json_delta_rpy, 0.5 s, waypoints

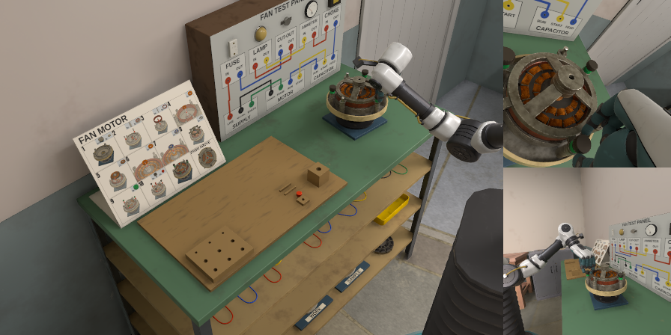R 496 -491 157, 0 0 -100, 34 -94 0, 13, tips 13 28 124, 16 67 125, 6 44 65, -9 40 58, -22 40 53. Base. Camera 212 905 1098, 36 -65 -67, -89 -45 -4

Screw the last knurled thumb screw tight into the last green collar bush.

{"arm": {"position": {"x": 0.3, "y": -1.8, "z": -0.1}, "rotation": {"roll": 0.1, "pitch": 0.1, "yaw": 23.3}, "grip": 0.15, "thumb": {"thumb_x": 1.0, "thumb_y": -2.0, "thumb_z": 0.0}, "index": {"index_x": -1.0, "index_y": -0.2, "index_z": 0.0}, "middle": {"middle_x": 0.0, "middle_y": -0.3, "middle_z": 8.5}, "ring": {"ring_x": 0.0, "ring_y": 1.0, "ring_z": 5.6}, "little": {"little_x": -0.1, "little_y": -0.1, "little_z": 3.7}}, "base": {"forward": -0.1, "left": -0.1, "turn_left": 0.0}}
